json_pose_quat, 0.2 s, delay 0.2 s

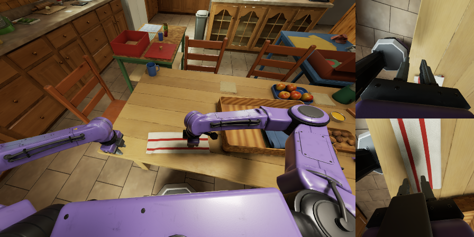R 367 -88 102, 6 1 -100, 99 -11 6, 33. L 356 275 91, 0 0 -100, 98 -20 0, 30. Base. Camera 121 -4 685, 57 -4 -82, -6 -100 0
{"right": {"position": [0.367, -0.088, 0.102], "rotation": [0.017, 0.746, 0.665, 0.024], "gripper": 0.033}, "left": {"position": [0.356, 0.275, 0.091], "rotation": [0.001, -0.775, -0.632, 0.000], "gripper": 0.030}, "base": [0.000, 0.000, 0.000]}

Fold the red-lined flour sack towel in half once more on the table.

{"right": {"position": [0.361, -0.062, 0.101], "rotation": [0.017, 0.828, 0.560, 0.025], "gripper": 0.040}, "left": {"position": [0.383, 0.261, 0.091], "rotation": [0.004, -0.846, -0.534, 0.008], "gripper": 0.040}}
